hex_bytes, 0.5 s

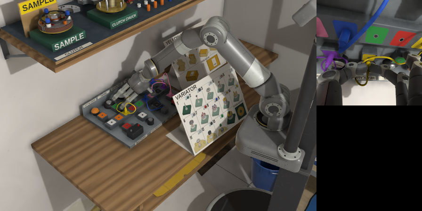R -164 1186 1576, -49 82 30, -56 -3 -83, 3, tips 0 -16 160, 30 92 177, 0 10 162, -30 92 177. Base. Camera 2116, -1 63 78, 100 1 0

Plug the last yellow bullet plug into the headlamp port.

82080B827800800800FFF8008008008008157F580080080080080E7F9800800800
